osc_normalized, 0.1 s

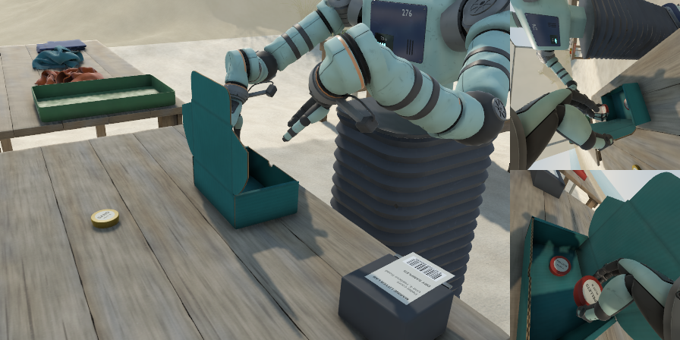R 532 -31 104, 0 0 -100, 76 65 0, 50, tips 12 10 104, 17 72 105, 3 72 106. L 547 252 244, 45 -46 -77, 72 69 0, 44, tips 13 -11 104, 18 -67 106, 3 -67 105. Base. Camera 951 876 505, -43 -80 -41, -88 47 1

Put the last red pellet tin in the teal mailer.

[-0.004, -0.003, -0.091, 0.000, 0.000, 0.000, 0.11, 0.000, 0.000, 0.000, 0.000, 0.000, 0.000, 0.000, 0.000, 0.000, 0.000, 0.000, 0.000, 0.000, 0.000, 0.000, -0.08, 0.000, 0.000, 0.000, 0.000, 0.000, 0.000, 0.000, 0.000, 0.000, 0.000, 0.000, 0.000]
